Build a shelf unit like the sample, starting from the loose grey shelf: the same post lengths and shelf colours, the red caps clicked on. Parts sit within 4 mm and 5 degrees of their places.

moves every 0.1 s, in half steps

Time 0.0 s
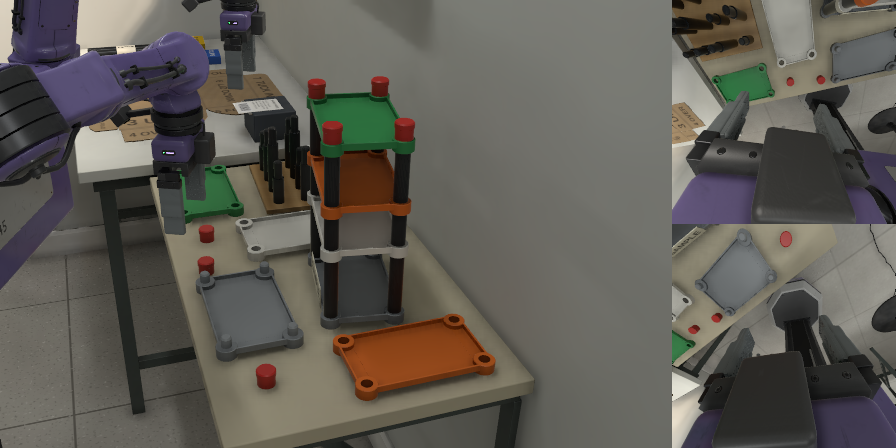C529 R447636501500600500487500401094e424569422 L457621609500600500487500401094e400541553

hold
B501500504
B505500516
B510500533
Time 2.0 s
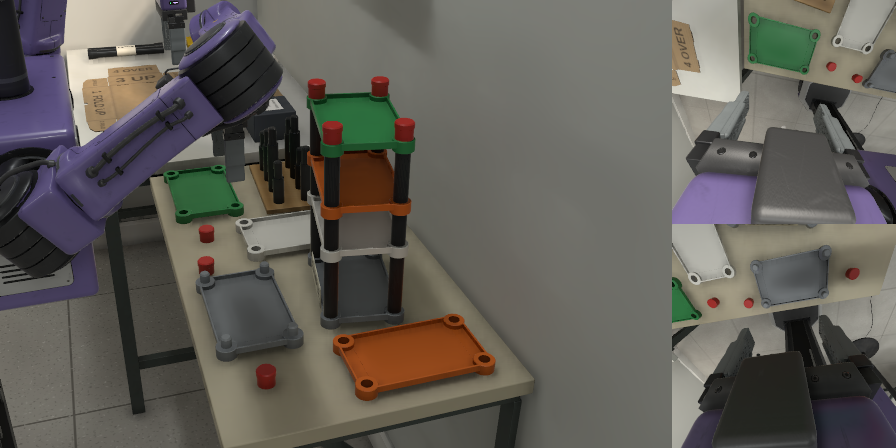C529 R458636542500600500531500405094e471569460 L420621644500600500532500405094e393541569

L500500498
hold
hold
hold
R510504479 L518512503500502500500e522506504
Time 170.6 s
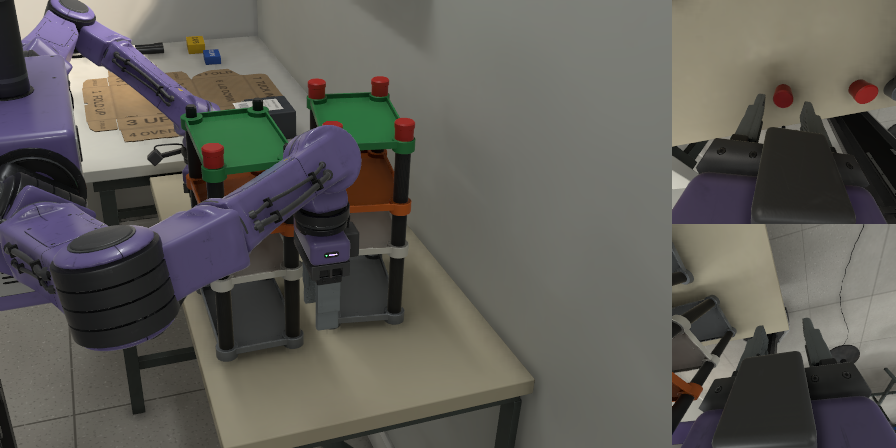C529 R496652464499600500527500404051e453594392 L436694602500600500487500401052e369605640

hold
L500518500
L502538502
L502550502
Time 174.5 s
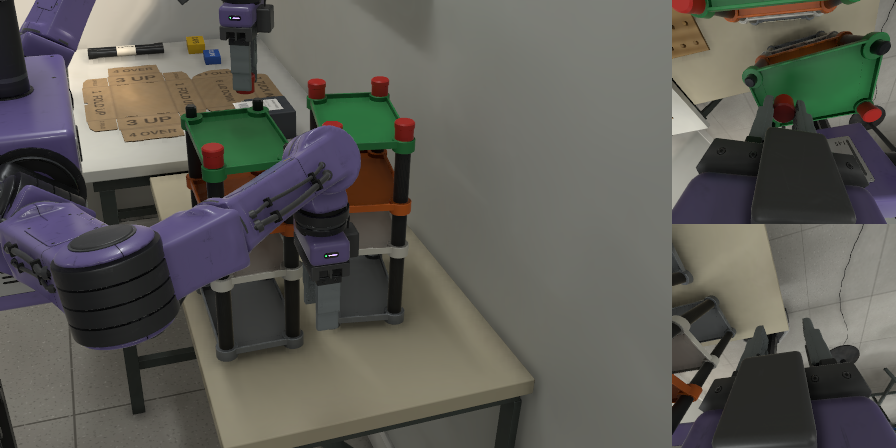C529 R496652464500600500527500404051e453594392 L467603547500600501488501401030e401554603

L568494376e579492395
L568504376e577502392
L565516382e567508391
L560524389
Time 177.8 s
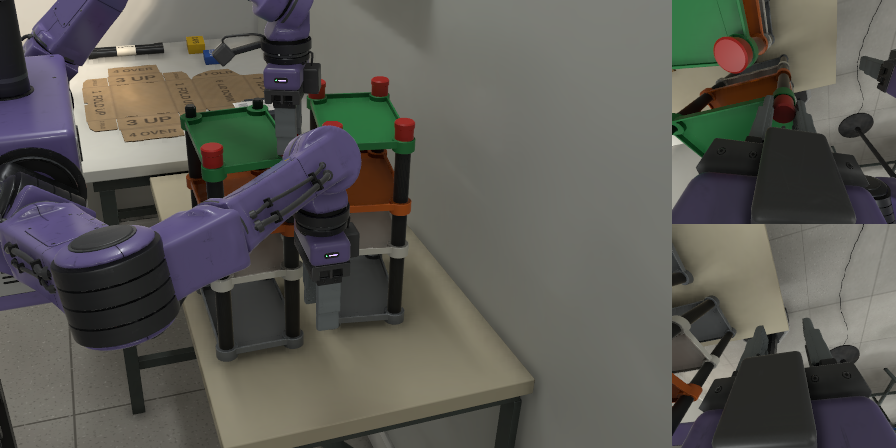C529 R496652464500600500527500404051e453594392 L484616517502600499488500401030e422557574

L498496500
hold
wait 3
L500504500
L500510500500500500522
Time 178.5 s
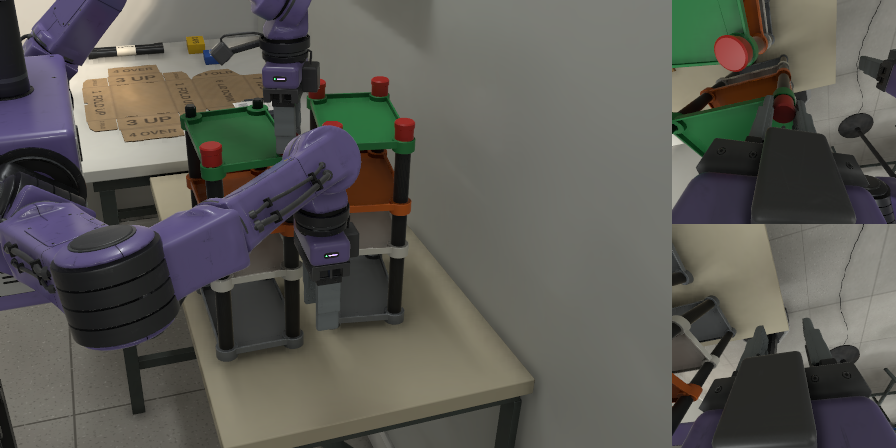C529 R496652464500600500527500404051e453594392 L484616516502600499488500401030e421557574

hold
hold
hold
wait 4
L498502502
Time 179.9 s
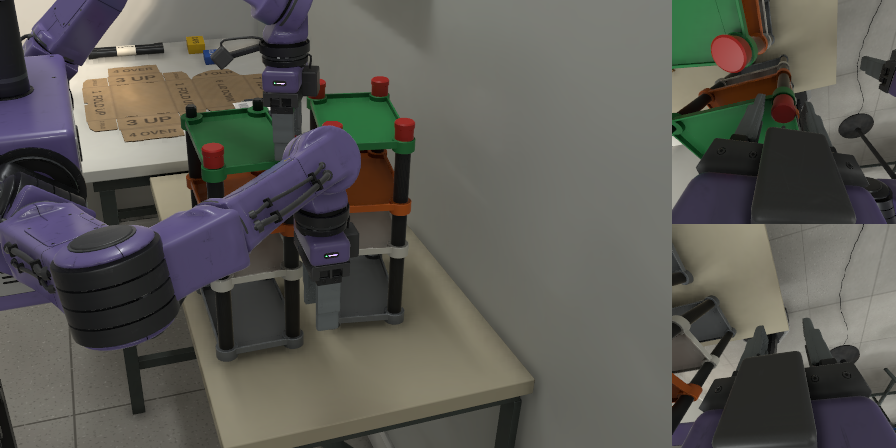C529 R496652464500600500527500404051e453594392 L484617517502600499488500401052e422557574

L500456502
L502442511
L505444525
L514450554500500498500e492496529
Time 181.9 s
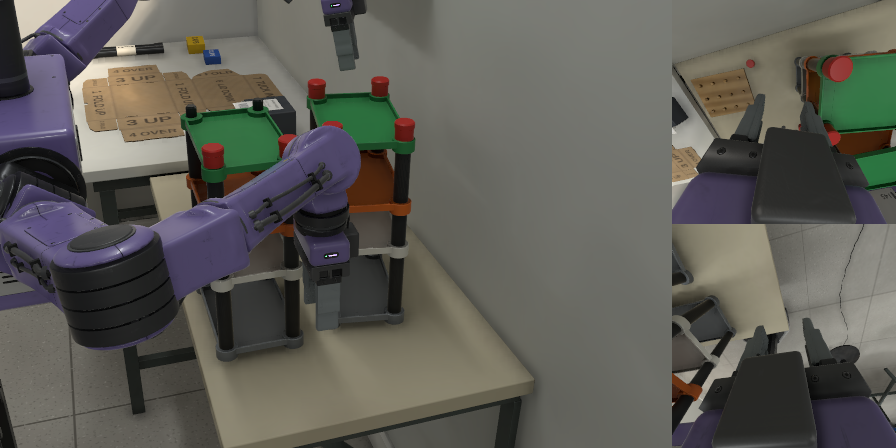C529 R496652464500600500527500404051e453594392 L508613603518598497487500401052e416571612

L529590597501500494500e505552536
L526602588501500494500e506556534
L522608577501500494500
L520616569501500494500
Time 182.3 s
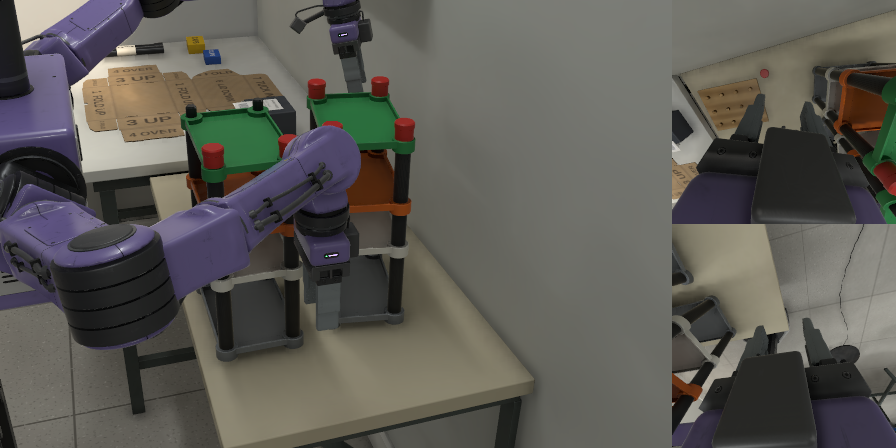C529 R496652464500600500527500404051e453594392 L513631619521598498487500401052e417581618

L517620560
L515626550499500496500
L514628543
L512632535501500496500e512562512
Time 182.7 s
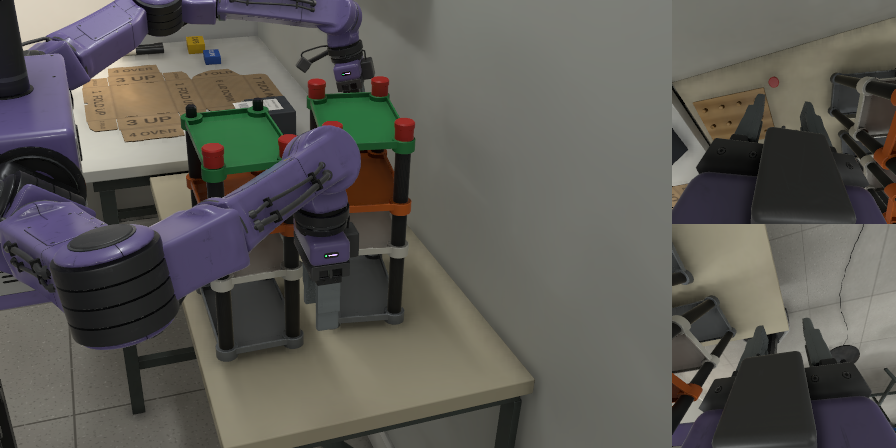C529 R496652464500600500527500404051e453594392 L515652628523597497487500401052e419590621

L509634528e515566509
L506634522
L505634515
L504626509
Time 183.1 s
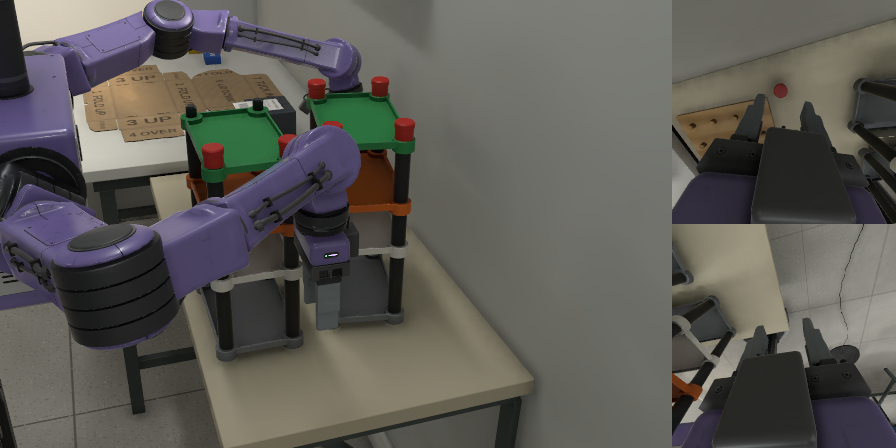C529 R496652464500600500527500404051e453594392 L516676632524597498487501401052e422601621

L503616505498500498500
L504594501
L502572500
L500542500
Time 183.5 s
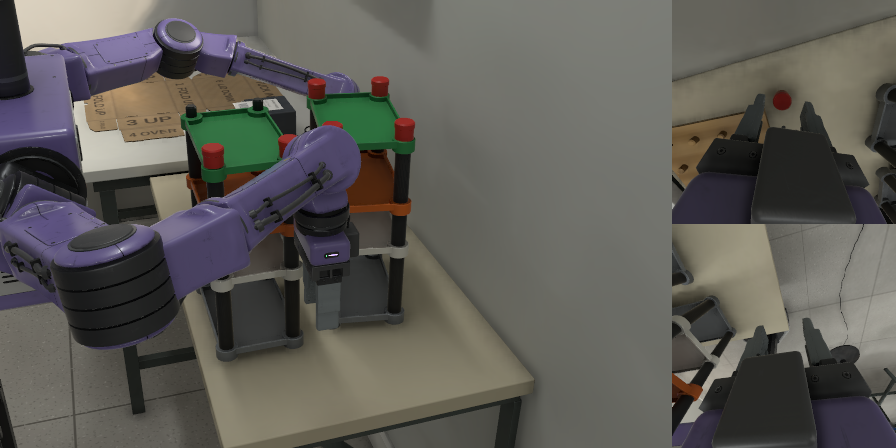C529 R496652464500600500527500404051e453594392 L517692632524597497487500401052e425610619

L500520500
hold
hold
hold
L500512500500498500500
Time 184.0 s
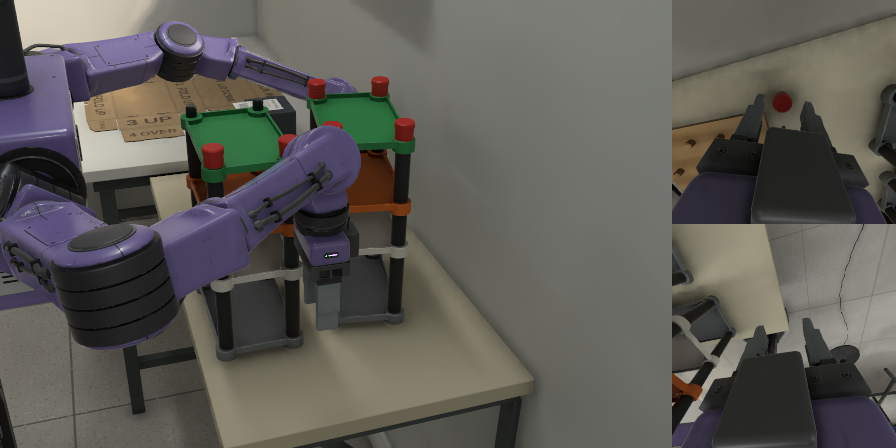C529 R496652464500600500527500404051e453594392 L517693632525597497487500401052e426611619

L502526500
L500538500
L502540500
L500536500
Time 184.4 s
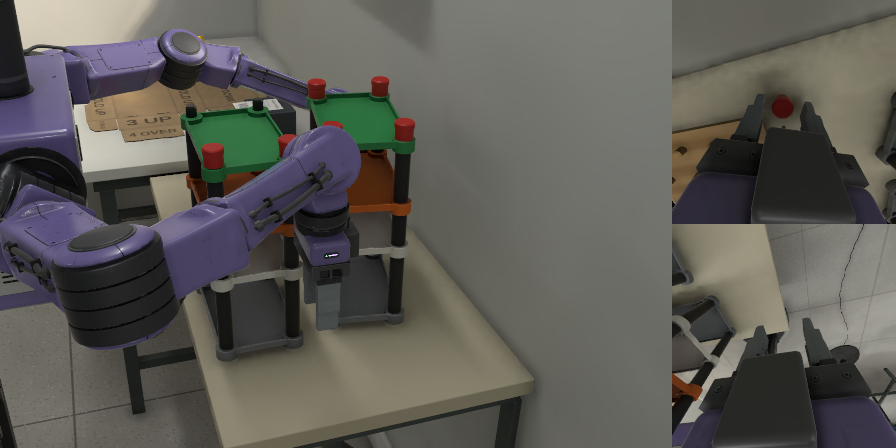C529 R496652464500600500527500404051e453594392 L517699632524597497487500401052e427615617

L500530500
hold
hold
L500502500
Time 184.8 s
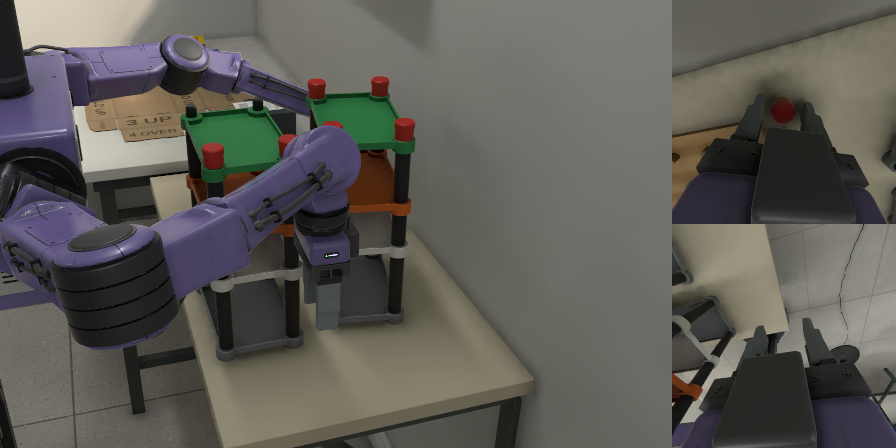C529 R496652464500600500527500404051e453594392 L517702632525597497488500401052e428617616

L500502500500500502460
L500502500500500502460
L500500500500500500465
hold
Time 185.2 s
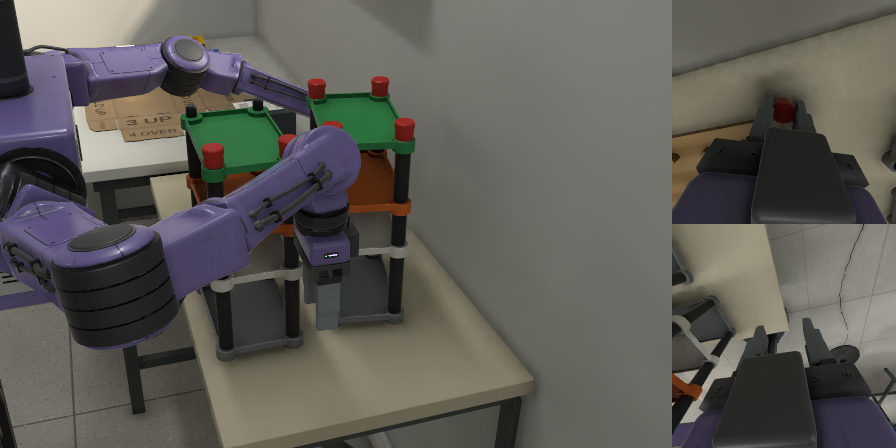C529 R496652464500600500527500404051e453594392 L517702632524597497488500401030e428617616

hold
hold
L498474498e490488512
L496446497
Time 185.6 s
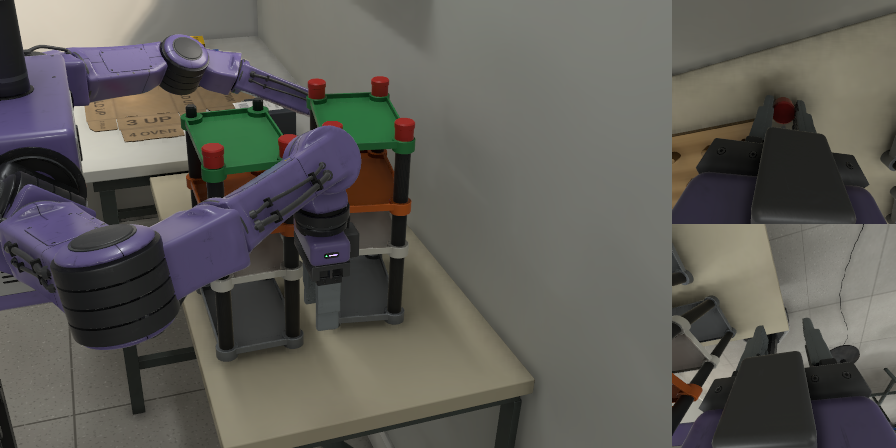C529 R496652464500600500527500404051e453594392 L517701632524597497488500401030e428617616

L492408490500502500500
L483386484500504500500
L473374472500506502500
L464370463500508502500e449420533
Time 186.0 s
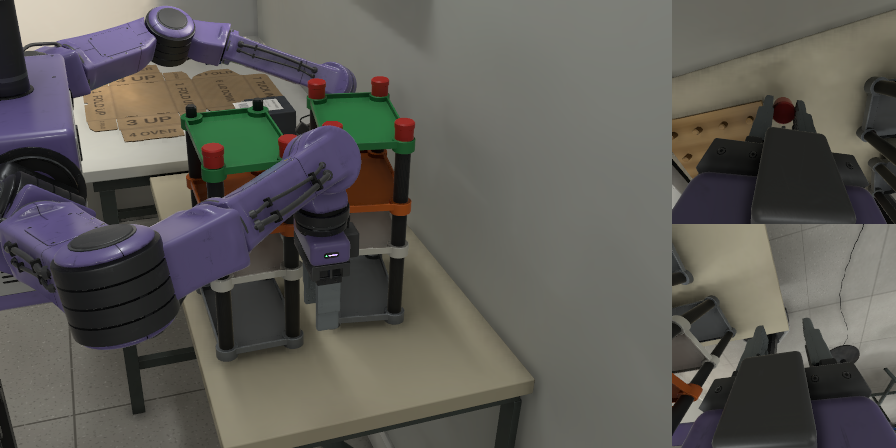C529 R496652464500600500527500404051e453594392 L515684630525597497486501401030e422605622

L458374455500508502500e443426530
L451378448500510502500e438432527
L444384443500512502500e437436523
L439388436500512502500e435440518
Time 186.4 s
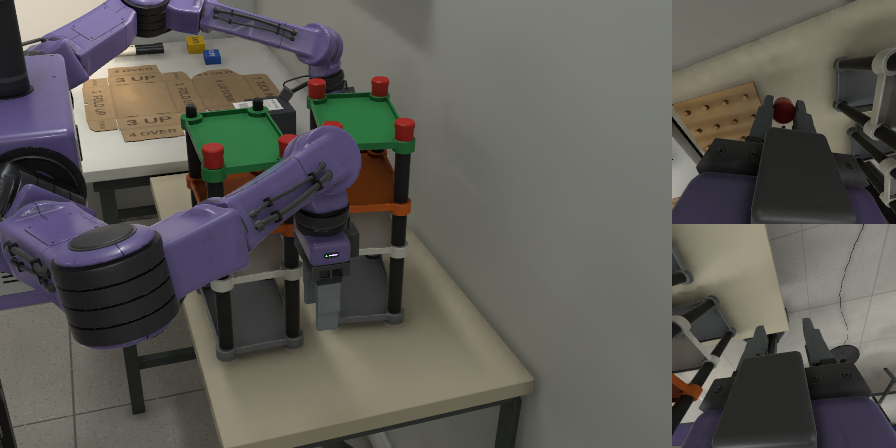C529 R496652464500600500527500404051e453594392 L505661620524597496480501402030e411592627

L434392431500514502500e436450516
L430398428500514502500
L427402425498516502500
L425406423498516502500
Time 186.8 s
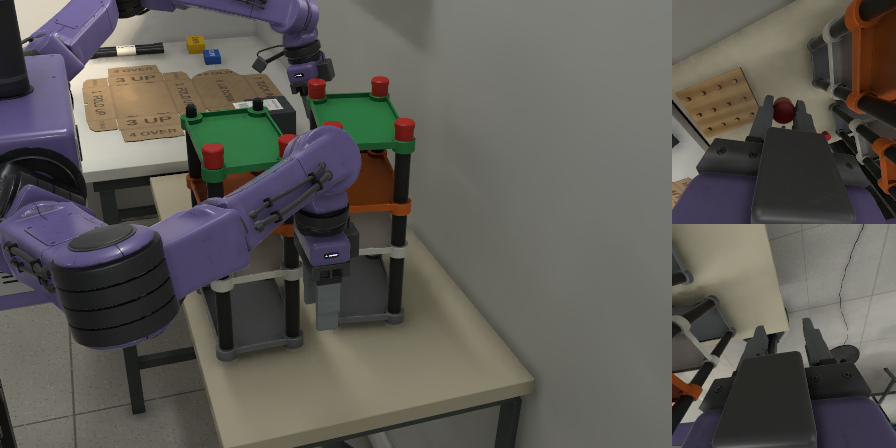C529 R496652464500600500527500404051e453594392 L495645610524597494473501404030e400584630

L422410418498516502500
L420414416500516502500
L418418415500516502500e453474501
L417422413500516502500
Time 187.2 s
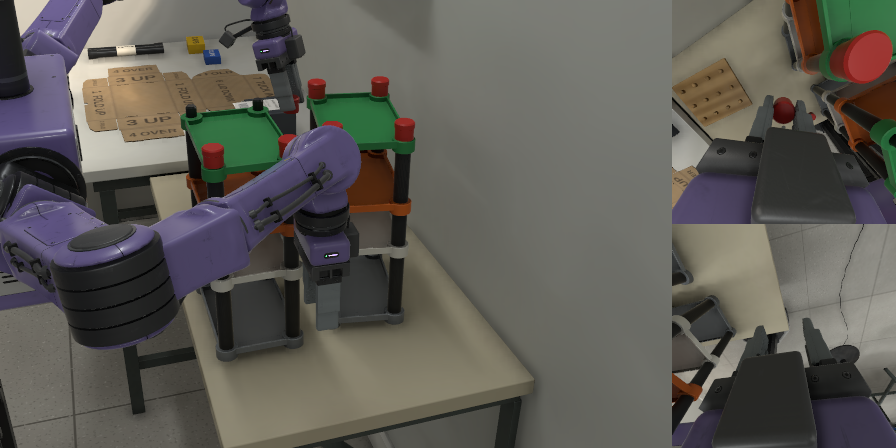C529 R496652464500600500527500404051e453594392 L480628594523597492463501407030e390578630

L415426413500518502500
L413430410500518502500
L412432408500518502500
L412436406500518502500e468474488
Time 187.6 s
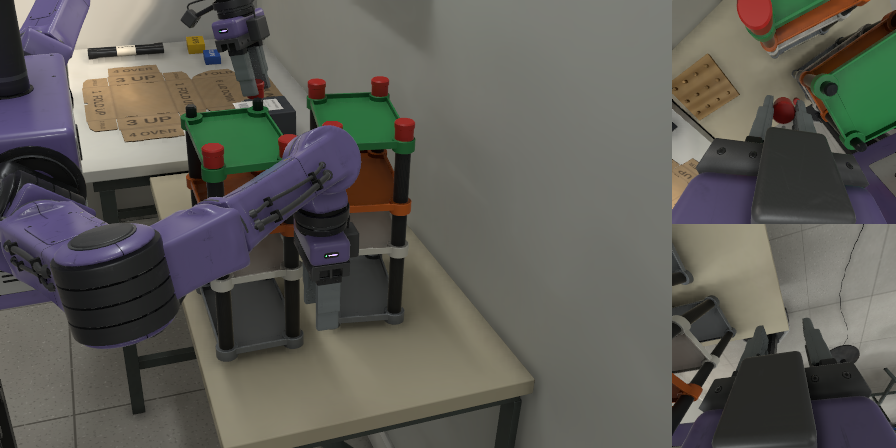C529 R496652464500600500527500404051e453593392 L465616578522597489454501411030e383573629

L410440406500520500500e472476487
L408448405498520502500e479482490
L412460408498518502500e487486492
L418472415498516502500e499492494
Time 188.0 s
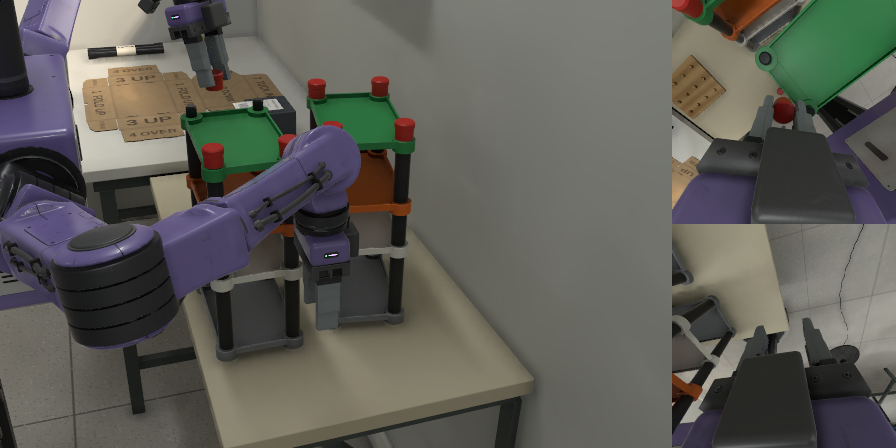C529 R496652464500600500527500404051e453594392 L450607562521597487444501417030e379570627

L437492435500512502500e508500500
L458506455500510502500e510504502
L480512478
L492508490
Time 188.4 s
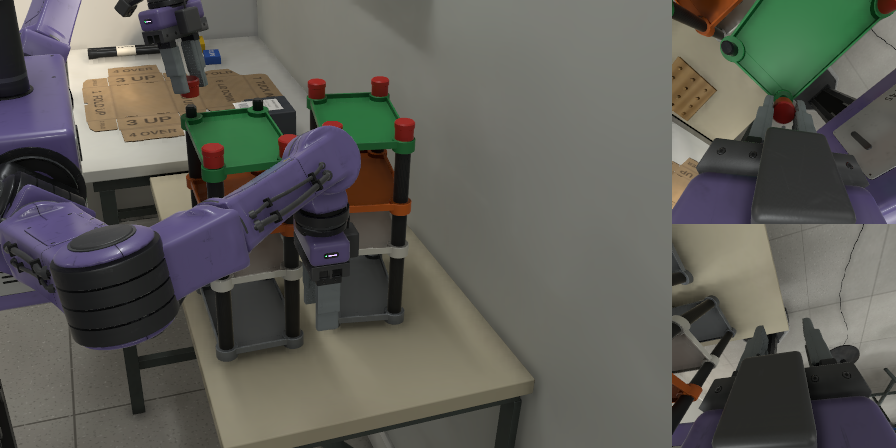C529 R496652464500600500527500404051e453594392 L443608555520597486440501420030e380570627

hold
hold
hold
L500514500
L498530502
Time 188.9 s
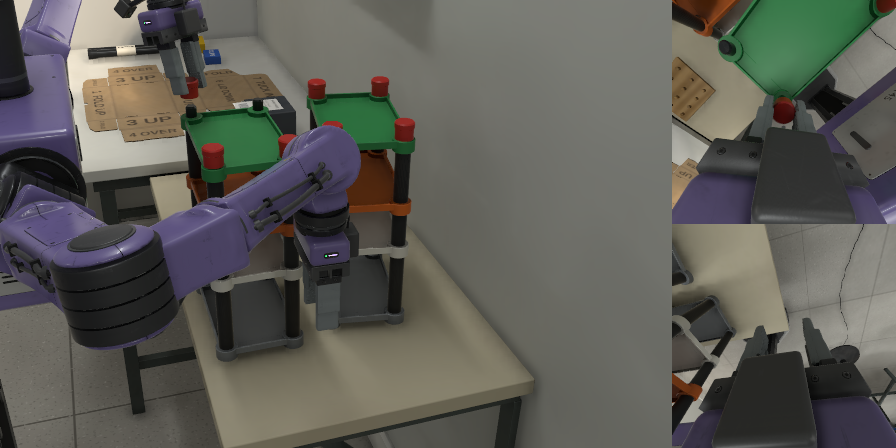C529 R496652464500600500527500404051e453594392 L443608555520597486440501420030e380570627

L498542502
L498544502
L500540500
L500538500
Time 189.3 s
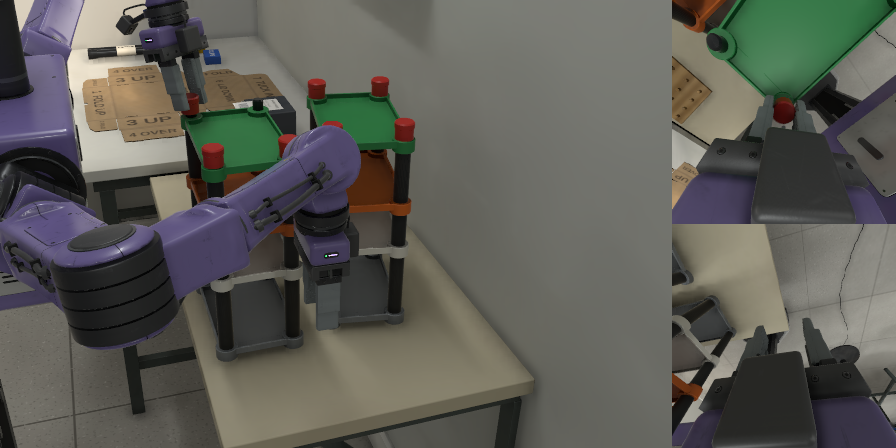C529 R496652464500600500527500404051e453594392 L443616555520597486440501420030e380573629

L500534500
L498538500
L500540500
hold
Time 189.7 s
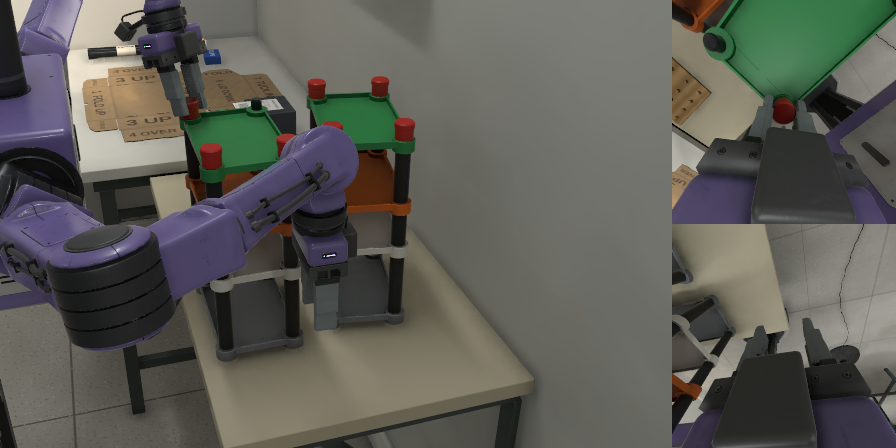C529 R495652464500600500527500404051e453594392 L442617555522596485440501420031e380573629

L502534502
hold
hold
L500516502
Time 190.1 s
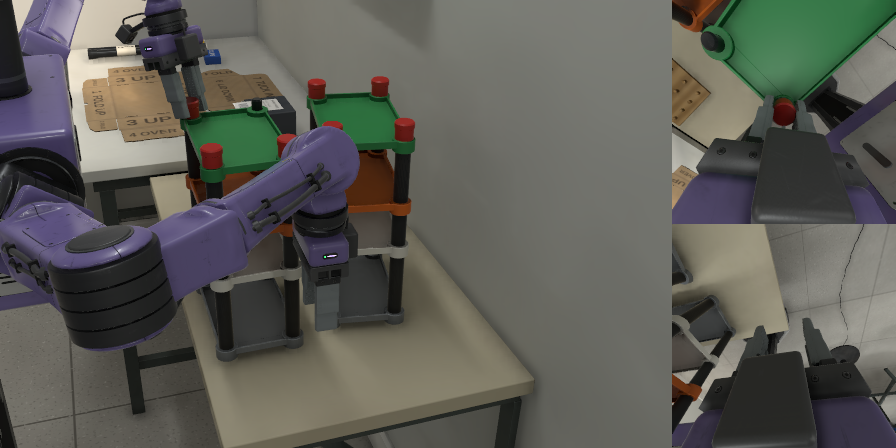C529 R496652464500600500527500404051e453594392 L442618555522596485440501420030e380574629

L500504502
L502496500
L502490500
L498488500
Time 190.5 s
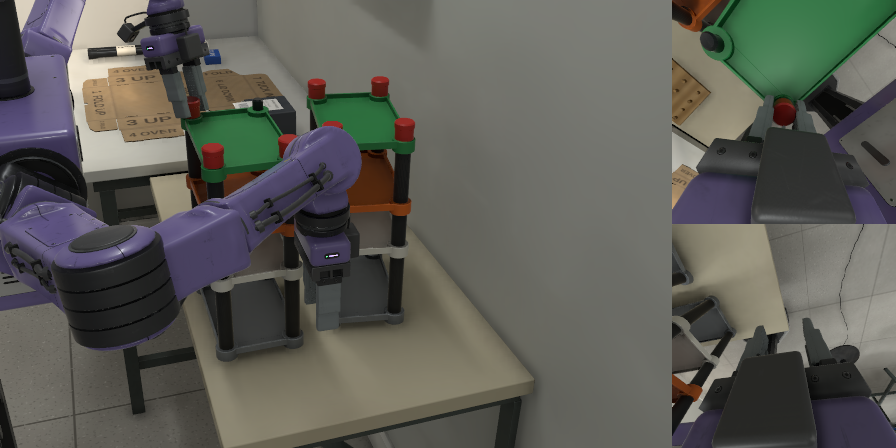C529 R496653464500600500527500404051e453594392 L443618555520597485440500420030e380573629

hold
hold
hold
hold
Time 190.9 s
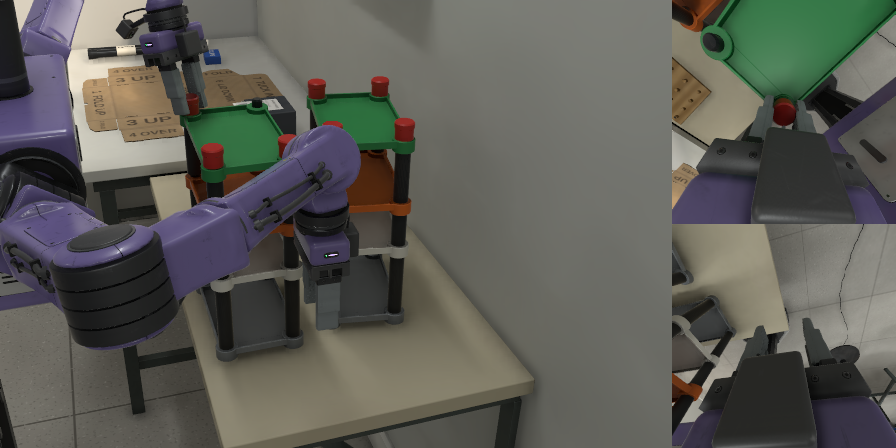C529 R496652464500600500527500404051e453594392 L442617555520597486440501420030e380572629

L500504500
L500510500500500500522
hold
hold
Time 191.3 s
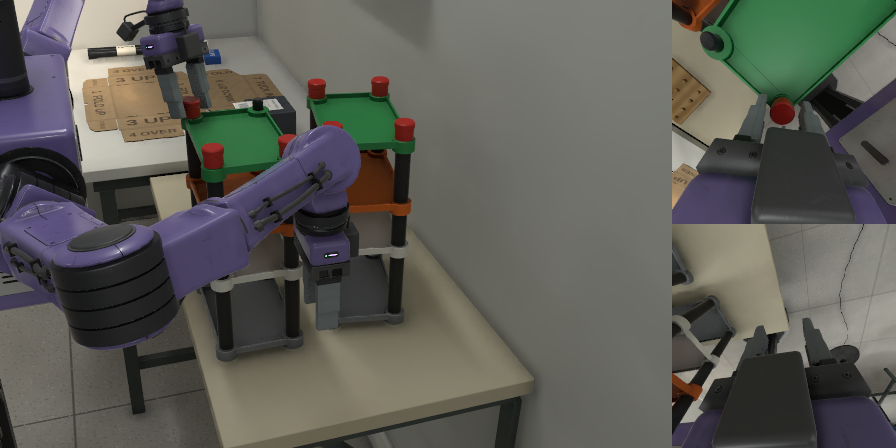C529 R496652464500600500527500404051e453594392 L443618555520597486440501420052e380573629

hold
hold
hold
L498478500e502500500
L500458502
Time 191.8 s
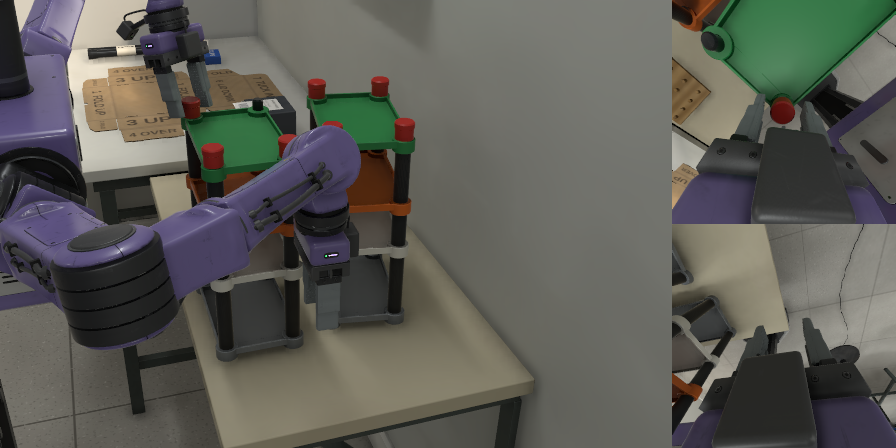C529 R496652464500600500527500404051e453594392 L442617555520597486440501420052e380573629

L499446504500504500500
L499450506500508500500
L498462510500518500500
L497474518500528500500
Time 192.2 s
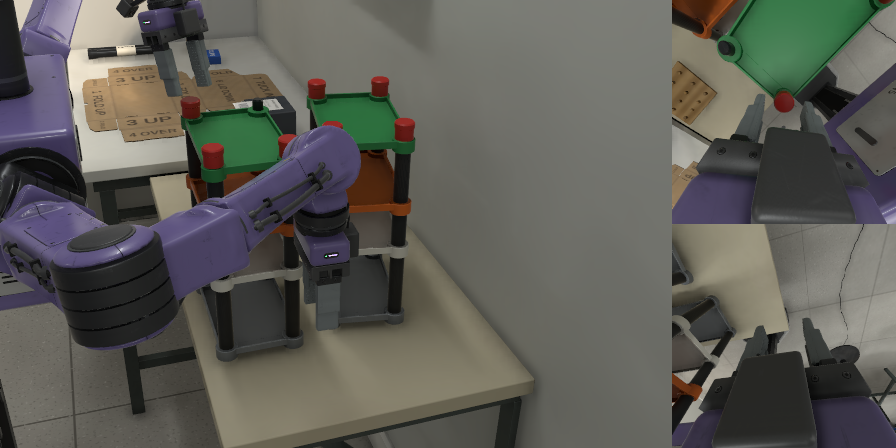C529 R496652464500600500527500404051e453594392 L442608556519597485436501423052e380572628

L498486524500538500500
L497492528500542500500
L497500528500544500500
L495504528500544500500
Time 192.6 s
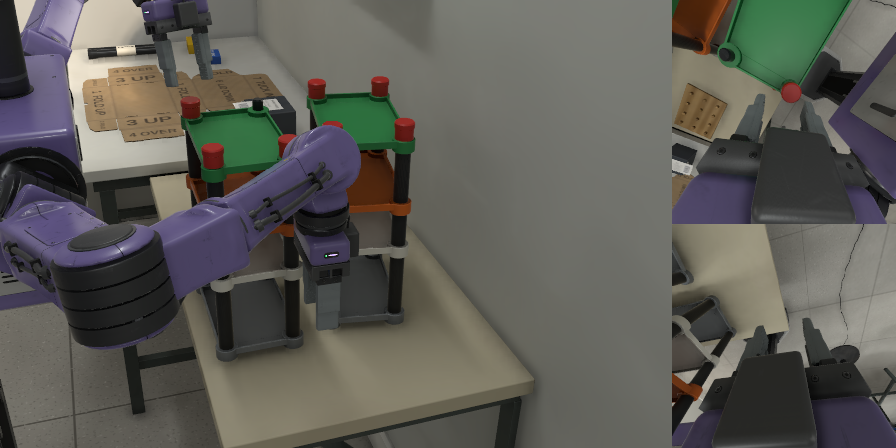C529 R496652464500600500527500404051e453594392 L442607561515597480418501443052e379576631

L494512529500546500500
L494520529502546500500
L494534529502544500500
L495546528502542500500
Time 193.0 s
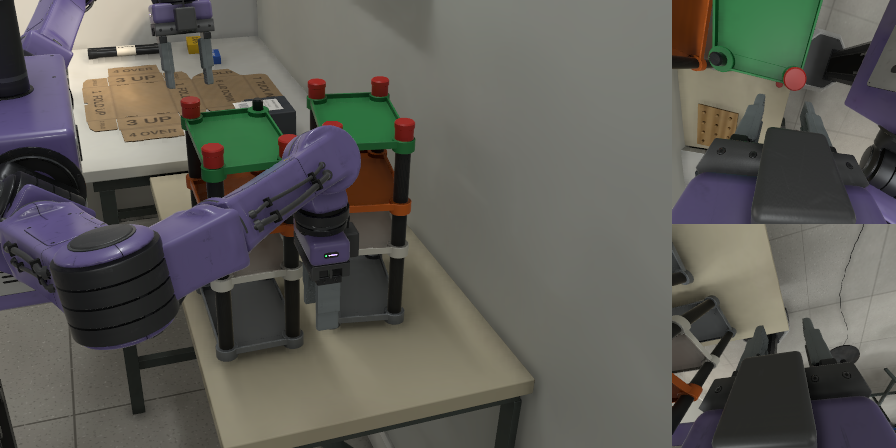C529 R496652464500600500527500404051e453594392 L441611566509597477405501467052e378581633

L496560524500538500500
L498574520500532500500e499548518
L497594514500522500500
L498612510500512500500
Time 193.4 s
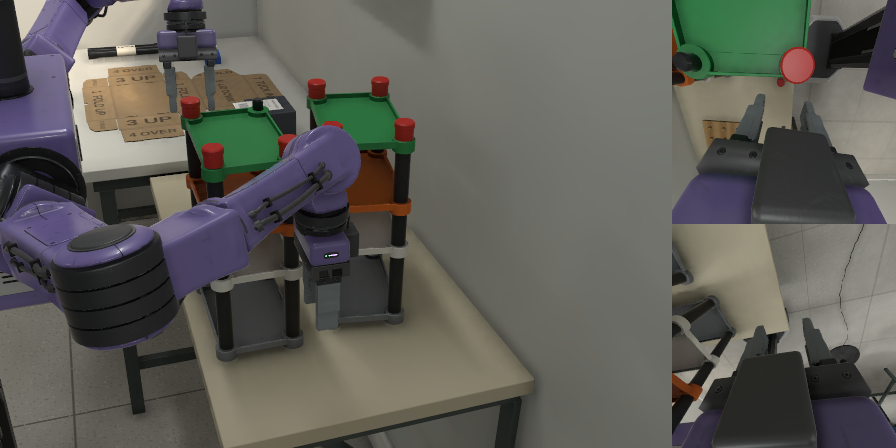C529 R496652464500600500527500404051e453594392 L440622569504597476401501484052e377589636

L499626506
L500630502500502500500
L498632500
L498632500
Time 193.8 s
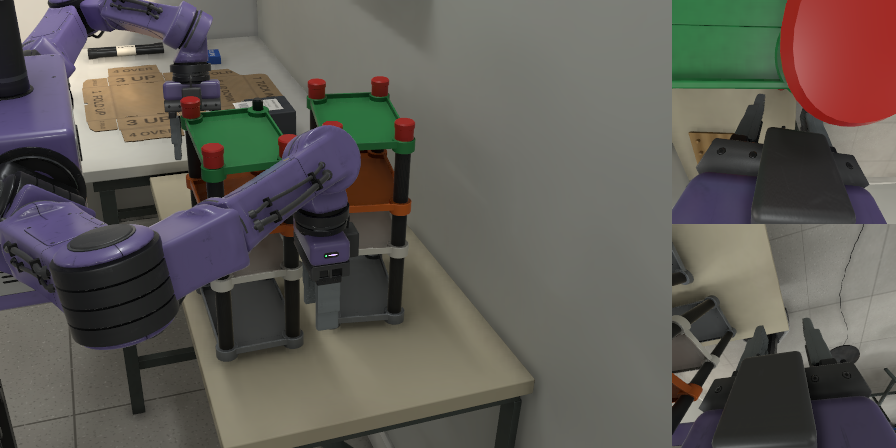C529 R496652464500600500527500404051e453594392 L440644570503597476401500486052e376597639

L500632500
L500632500e511542504
L500632500e513540505
L500632500e520540502
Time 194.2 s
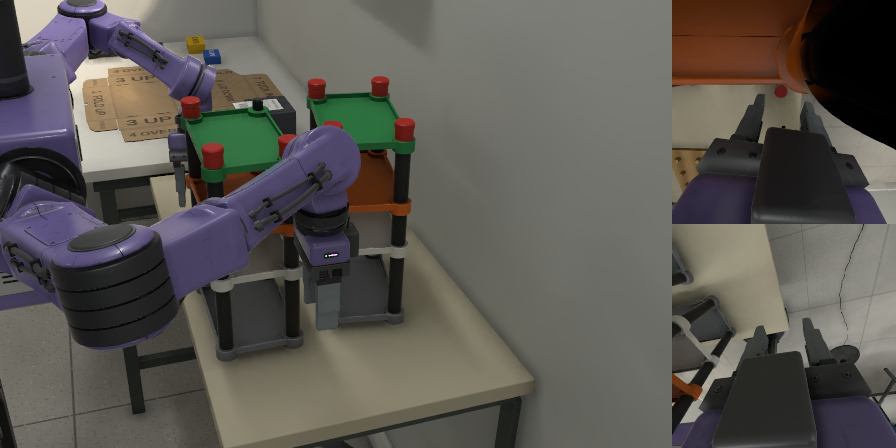C529 R496652464500600500527500404051e453594392 L440667569503597476401500487052e377604640

L500626502
L500616502
L500594500
L502568500
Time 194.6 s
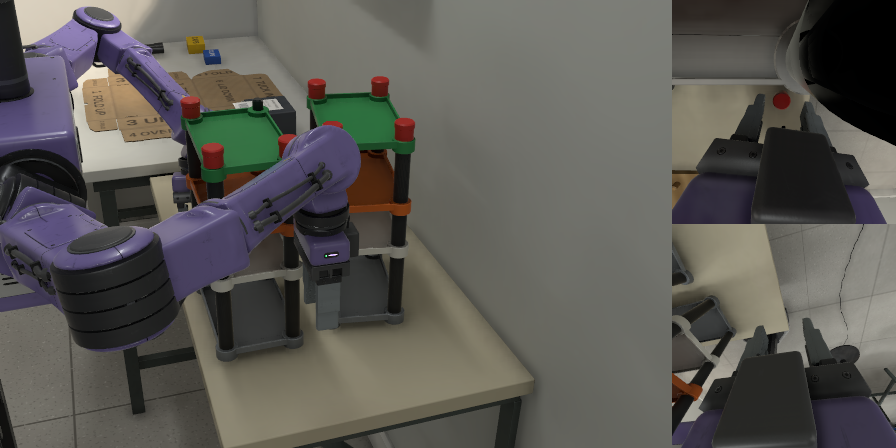C529 R496652464500600500527500404051e453594392 L440690569503597475401500487052e382609640

L500538500
hold
hold
hold
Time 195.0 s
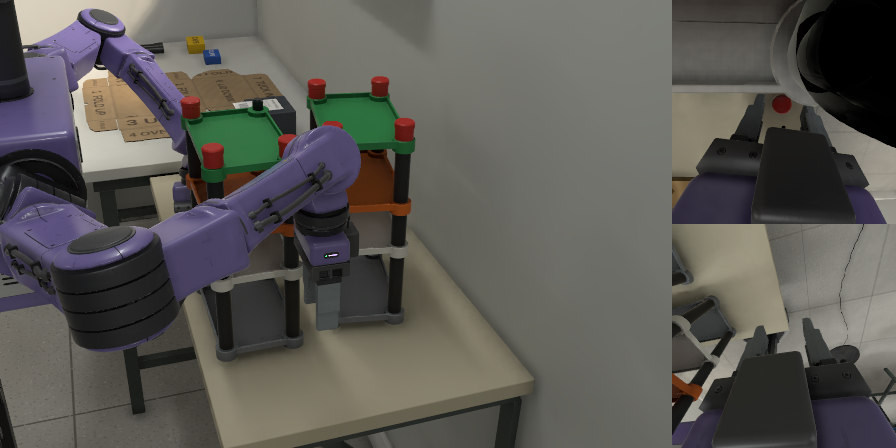C529 R496652464500600500527500404051e453594392 L440693570504597476401500486052e383610639

L502514502
L502528502
L500540502
L500540500
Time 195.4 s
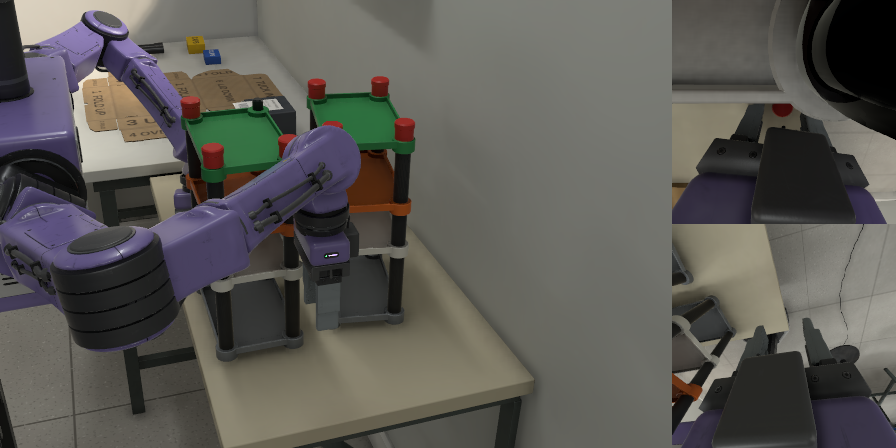C529 R496652464500600500527500404051e453594392 L440698570504597476401500486052e385611639

L500536500
L500530500e509514498
L500520500e507512497
Le502508498
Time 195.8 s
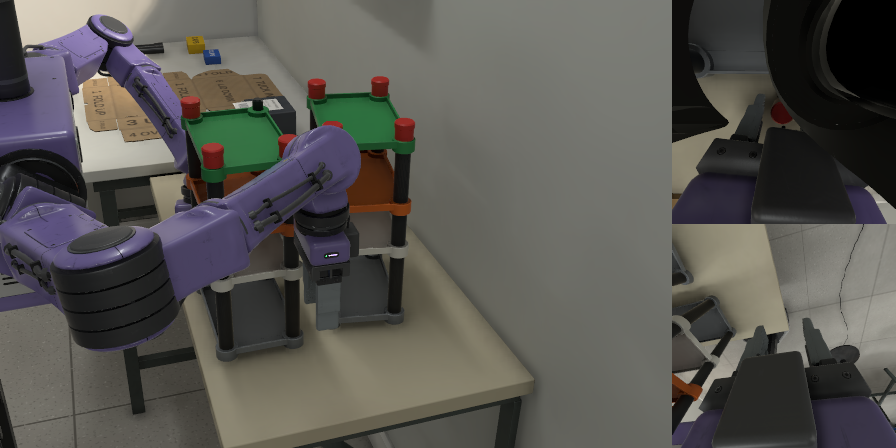C529 R496652464500600500527500404051e453594392 L440702570504597476401500486052e387613639

hold
L500500500500500500460
L500500500500500500460
L500500500500500500468
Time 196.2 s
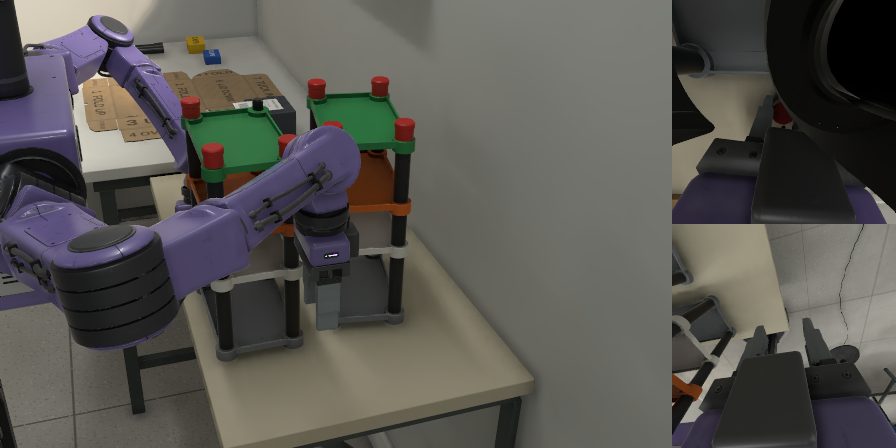C529 R496652464500600500527500404051e453594392 L440703570504597476401500486030e387614639

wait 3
L500474500
L500446500
L500410500
L500388500
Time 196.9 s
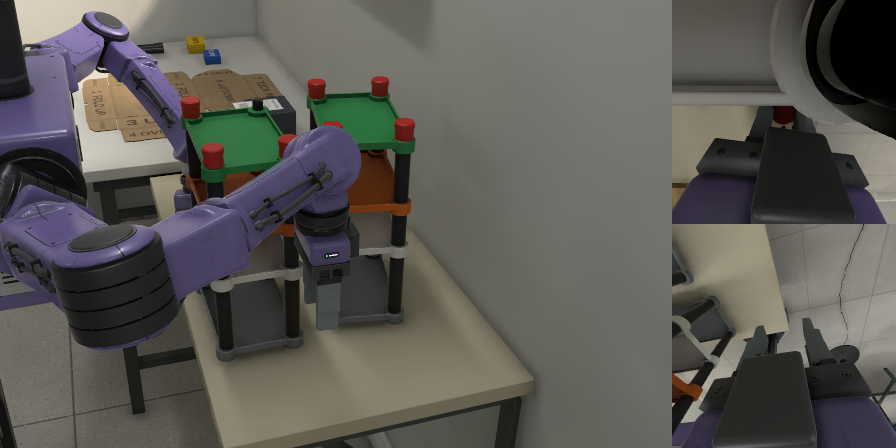C529 R496652464500600500527500404051e453594392 L440695570504597476401501486030e384611639

L498372500
L498366500e465470502
L498362500
L500362500
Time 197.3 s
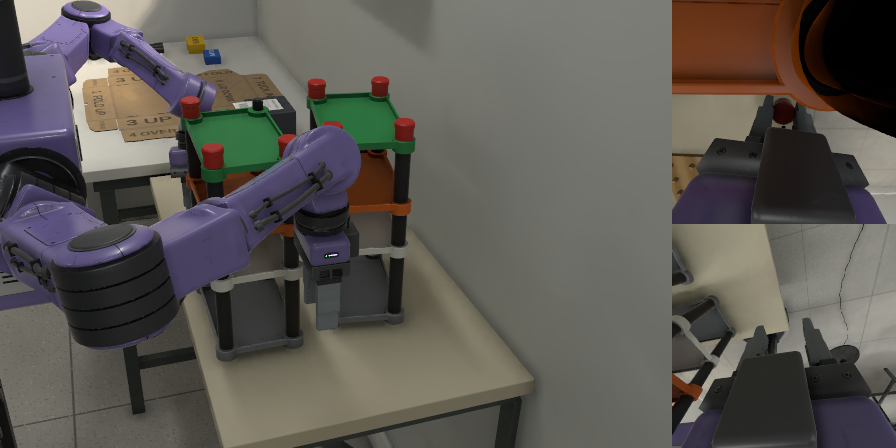C529 R496652464500600500527500404051e453594392 L440675570504597476401501486030e377605640

L500360500
L500360498
L500360498
L500362498
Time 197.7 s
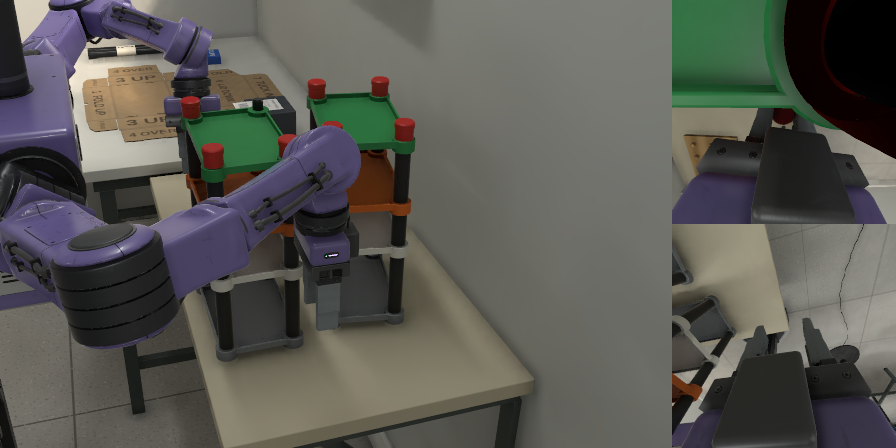C529 R496652464500600500527500404051e453594392 L440648570504597476401501486030e375598639

L502362498e512454488
L511362498500498502500
L526368493500496500500
L545378488500494500500
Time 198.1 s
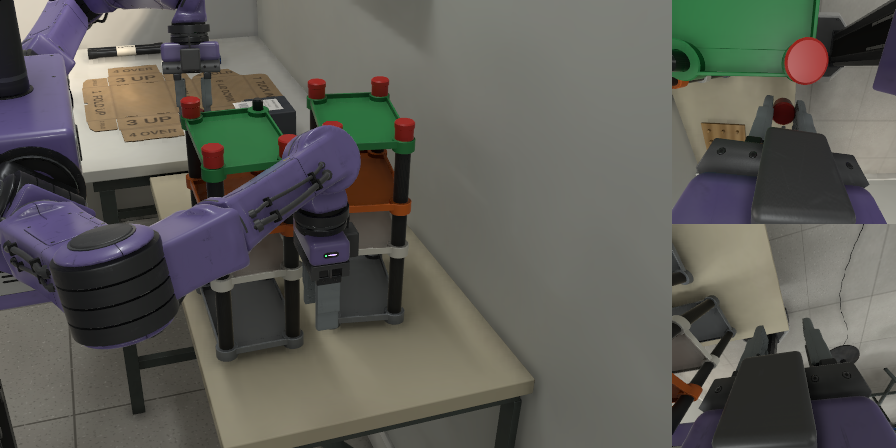C529 R496652464500600500527500404051e453594392 L441627570504597476401500486030e378589637

L571396481500492500500
L592414477500488500500
L607438471498486500500e584444455
L609462472498484498500e584460455
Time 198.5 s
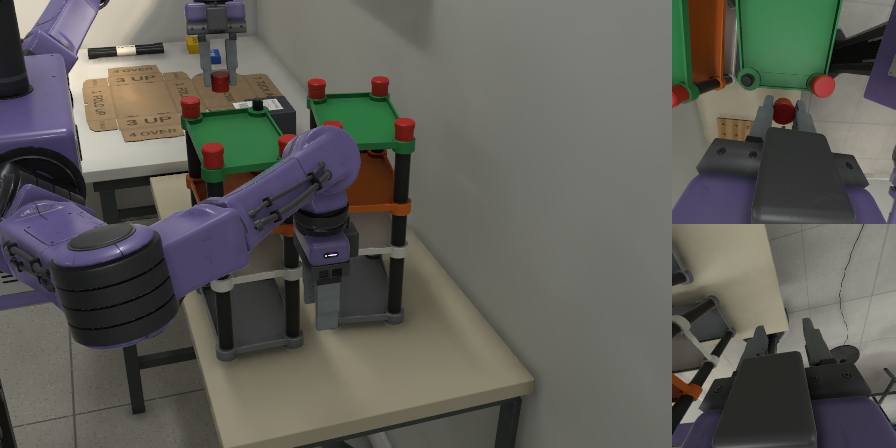C529 R496652464500600500527500404051e453594392 L453610567505597477402500481030e390577630

L592488477498488498500
L566504486498490498500
L536510493
hold
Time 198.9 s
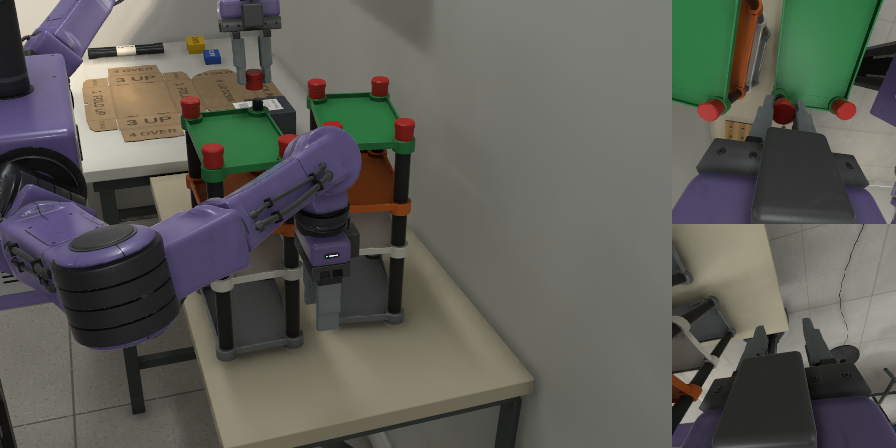C529 R496653464500600500527500404051e453594392 L468608563507597476404500473030e399574625

L504502499
hold
hold
L500514500
L500530502
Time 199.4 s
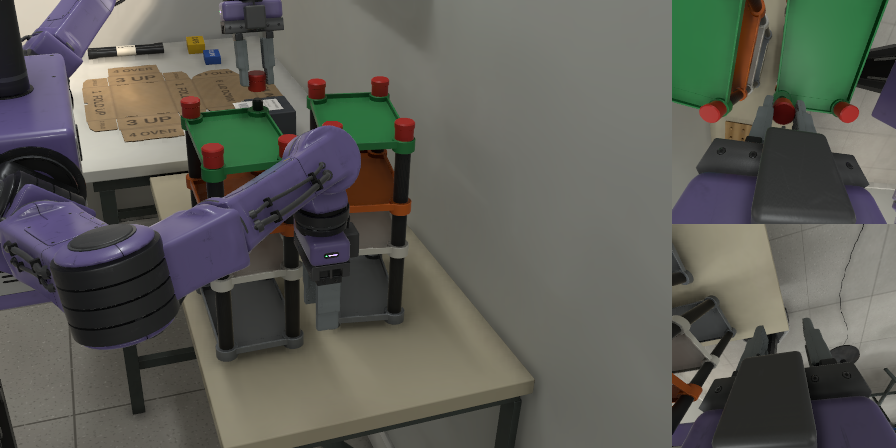C529 R496652464500600500527500404051e453594392 L469609563507597476404501473030e399575625

L500542502
L500544502500500500500
L500542502
L500538500
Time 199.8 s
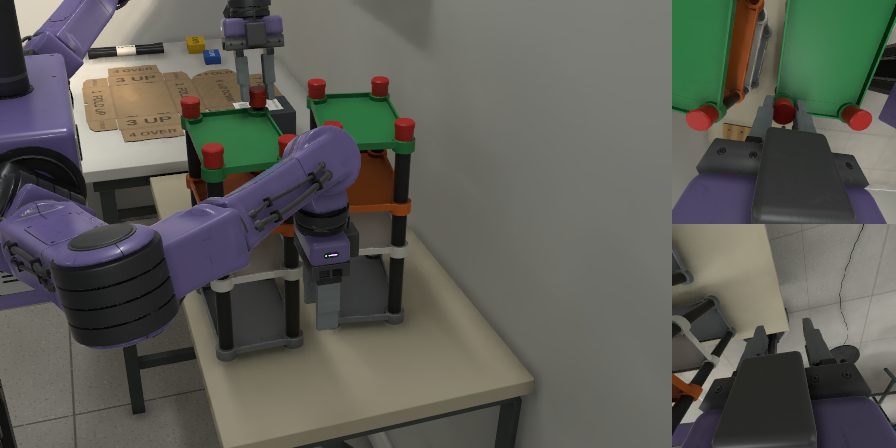C529 R496652464500600500527500404051e453594392 L469615563507597476404501473030e399577627

L500534500
L500536500
L502538500
hold
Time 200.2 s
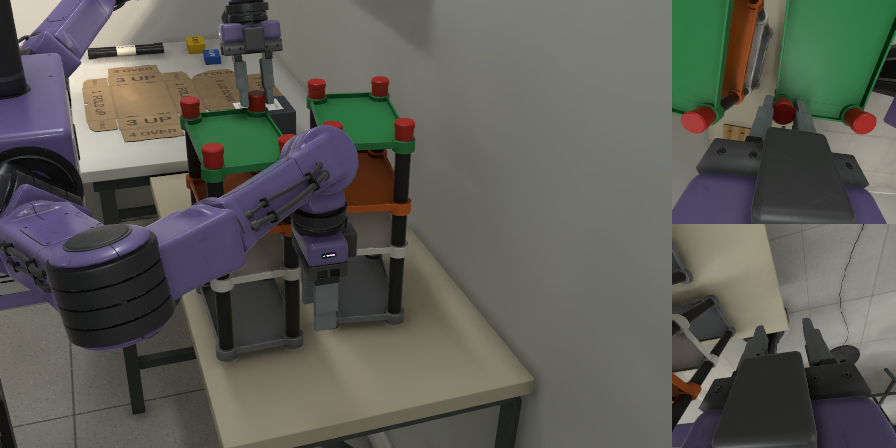C529 R495652464500600500527500404051e453593392 L469617563509597476404502473030e399578627

hold
L502538502
hold
L502534502
L502522502e508510501
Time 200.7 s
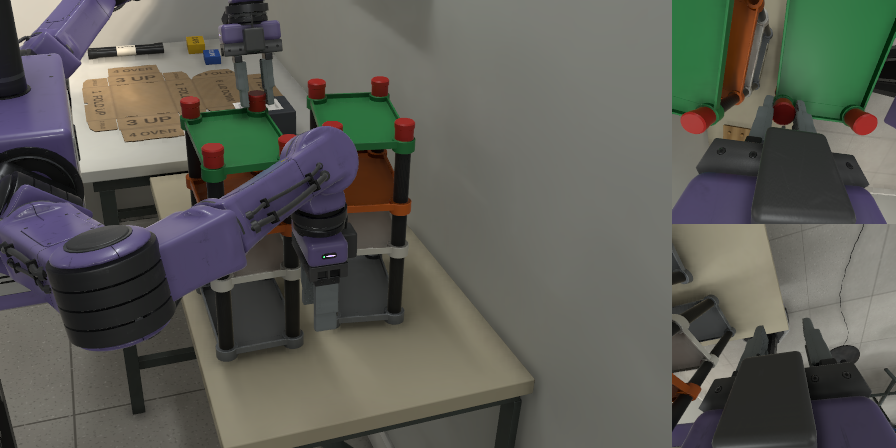C529 R495652464500600500527500404051e453594392 L469617563509597476404503473030e399578627

L502508502
L502498502
L500490502
L500488500
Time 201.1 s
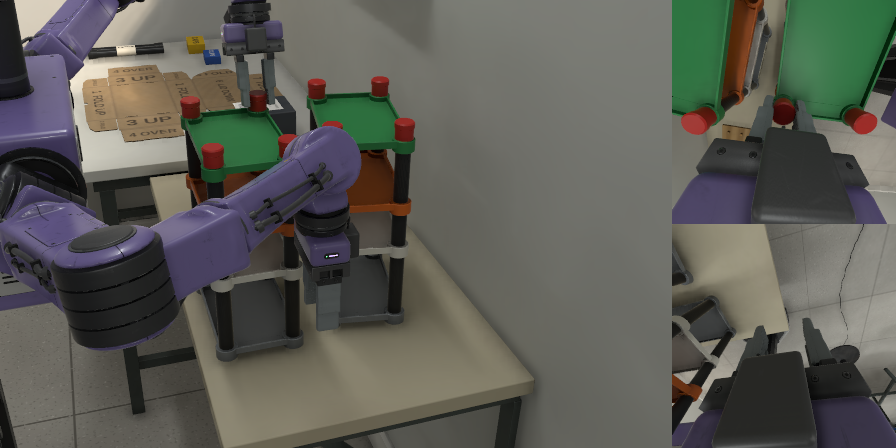C529 R496653464500600500527500404051e453594392 L469617563507597476404501473030e399578627

L498488500
hold
hold
hold
